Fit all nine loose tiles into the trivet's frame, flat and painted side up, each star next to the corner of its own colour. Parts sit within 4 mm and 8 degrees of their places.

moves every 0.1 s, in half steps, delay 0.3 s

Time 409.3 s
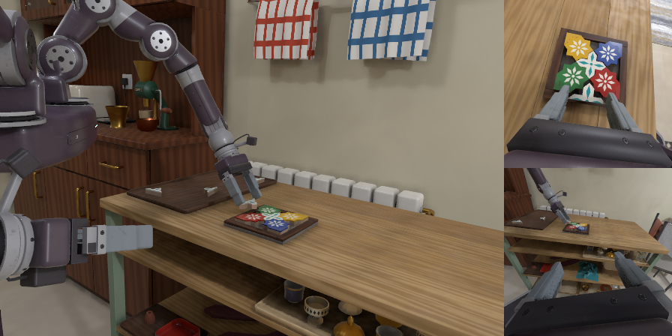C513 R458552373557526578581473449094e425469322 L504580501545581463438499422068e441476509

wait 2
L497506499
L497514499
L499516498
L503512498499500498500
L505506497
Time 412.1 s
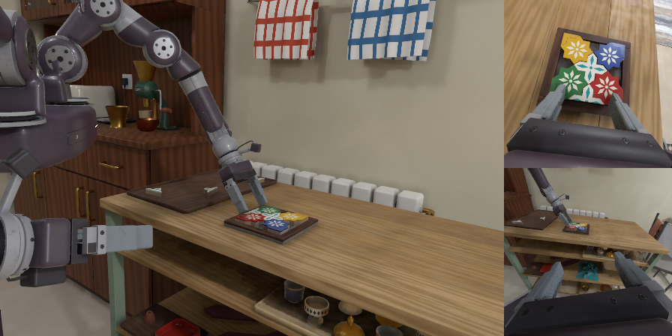C513 R458552373557526578581473449094e425469322 L507584498545581463438499422081e443480508

L428474546500498500500
L413490558501498502500
L405500560502498503500
L404502561502498503500
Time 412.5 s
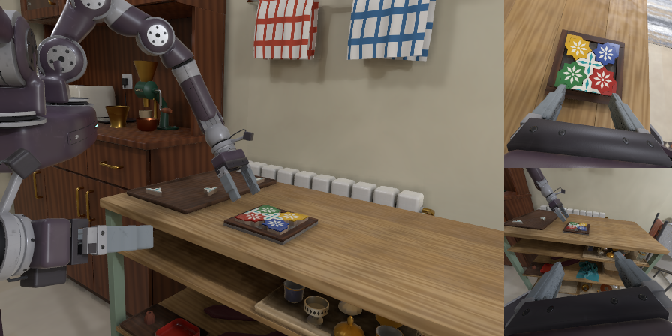C513 R458552373557526578581473449094e425469322 L500576503546581464439499421081e439473509

Re500502500 L404504561501496502500e461480543
L404502561501496502500
L405502563502496503500
L405502563
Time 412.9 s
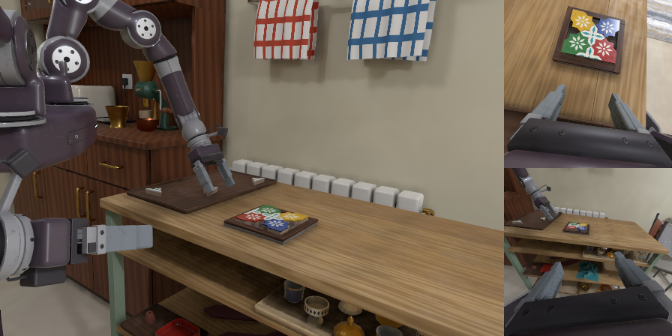C513 R458552373557526578581473449094e425469322 L481576515546582466441500420081e428468516

L405502560502498503500
L404504561502498503500
L404504561502496503500
L405504560
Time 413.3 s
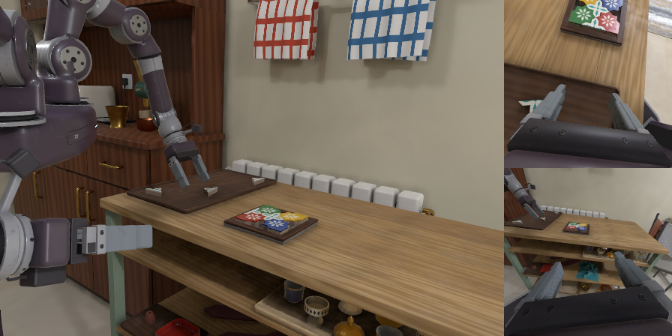C513 R458552373557526578581473449094e425469322 L462576527547582467443500418081e419465524

L409506558500498504500
L416510554500498504500
L433518543502498503500
L455524530
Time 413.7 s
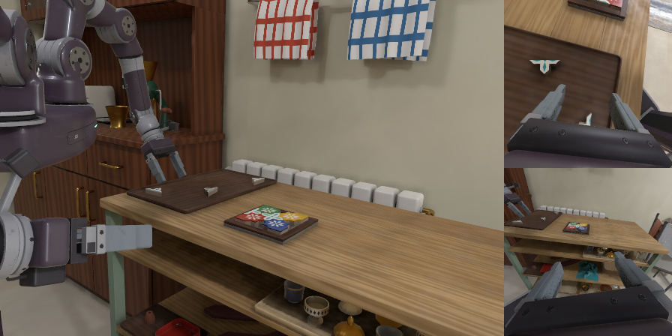C513 R458552373557526578581473449094e425469322 L443576539547583469445500417081e407464533

L477520516
L491512508
hold
hold
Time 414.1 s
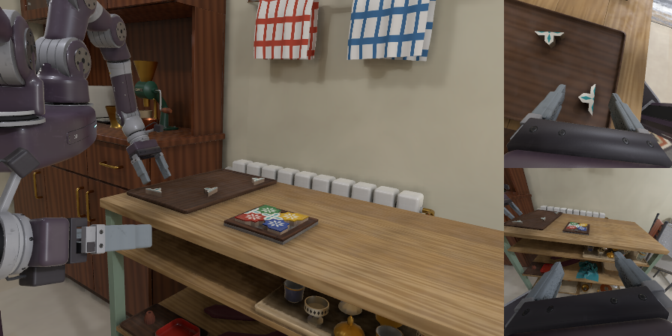C513 R458552373557526578581473449094e425469322 L431580547547583470446500416081e399467539

hold
hold
L500500500
hold
L502500499
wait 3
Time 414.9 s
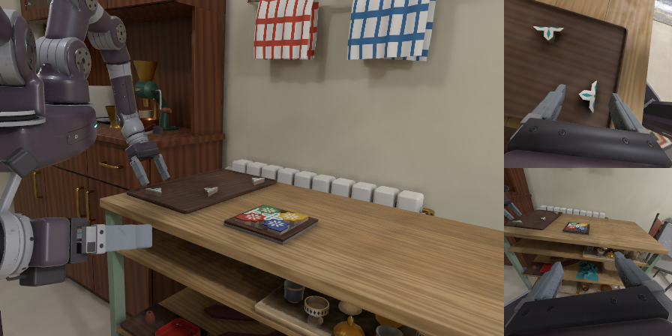C513 R458552373557526578581473449094e425469322 L430581547546584470445500416081e398468540

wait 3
L507508496500498500473
L512516493500496500500
L512522493501496502500
L507524496501496502500
L503520498
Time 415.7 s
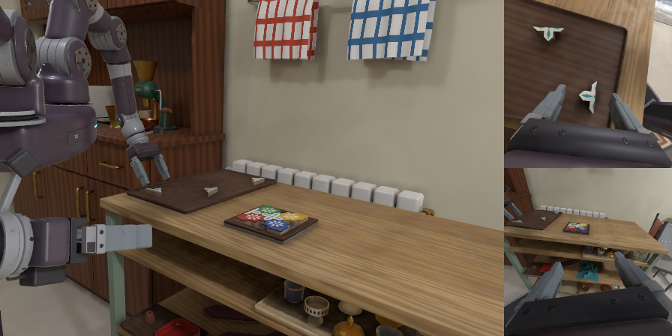C513 R458552373557526578581473449094e425469322 L431582547546584470446500416079e399469540

L501512502
L500506500
hold
hold
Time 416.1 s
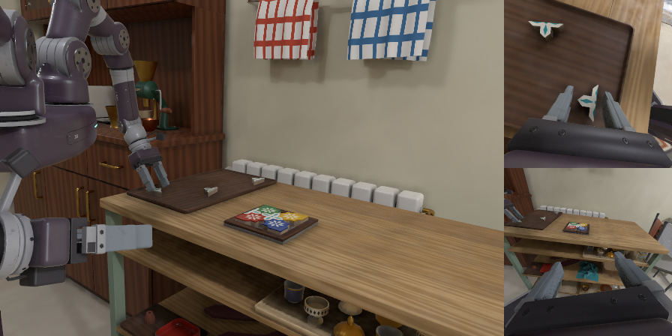C513 R458552373557526578581473449094e425469322 L433586546546584472448500415054e400472540

hold
L500498500499500498469
hold
hold
hold
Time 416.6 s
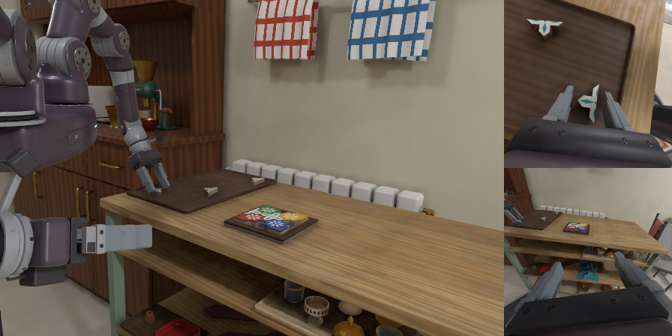C513 R458552373557526578581473449094e425469322 L433587546546584472448500415054e400473540

hold
hold
L498488501
L500474500
L509452492
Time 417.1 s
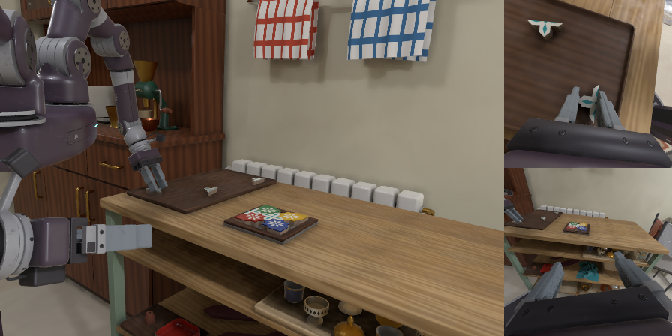C513 R458552373557526578581473449094e425469322 L433587546547584471448500415034e400473540

L521440480
L543452460498502501500
L566474439498504501500
L578490429499504498500
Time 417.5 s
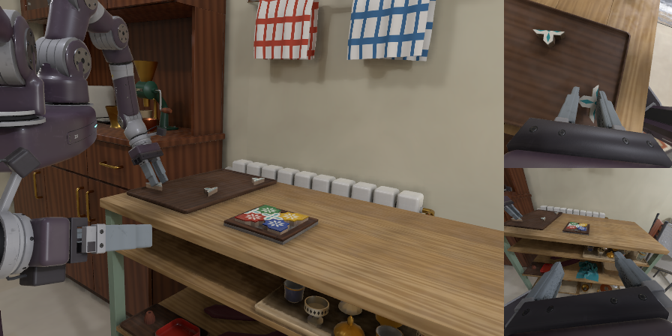C513 R458552373557526578581473449094e425469322 L434580545547584472448500414034e400468538

L580496428498504497500e552496459
Re500502500 L580498428498504497500e556496466
L578498429499504498500e557498463
L579498426e553502456
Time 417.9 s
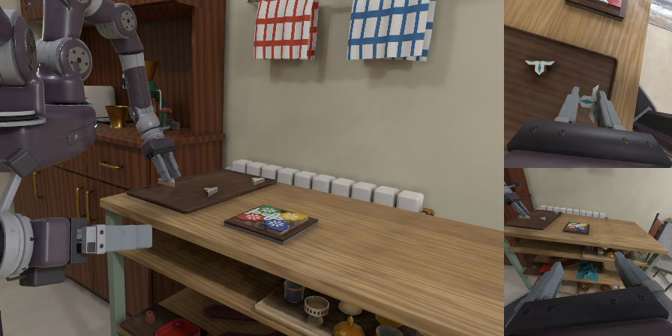C513 R458552373557526578581473449094e425469322 L447575532545585471446499416034e408461530

L579498426499504498500
L577498427
L577498427498504497500
L579496426498504497500
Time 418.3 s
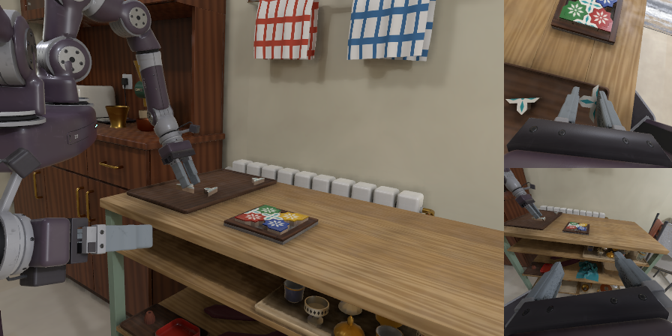C513 R458552373557526578581473449094e425469322 L464575517544585470444499417034e420461521

L578496429499504498500
L578498429499504498500
L577498427499504498500
L577498427497504499500
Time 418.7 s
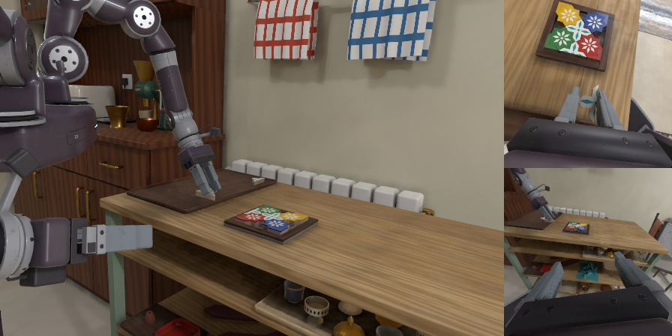C513 R458552373557526578581473449094e425469322 L480575502543584468442499419034e429462511

L577498427
L575500431499504498500
L571506436
L554516451
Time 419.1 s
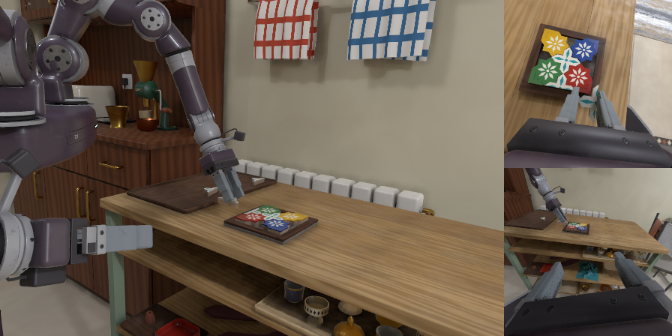C513 R458552373557526578581473449094e425469322 L496575487542585467440499420034e439464502

L539522467
L518518484
L506510494499500498500
hold
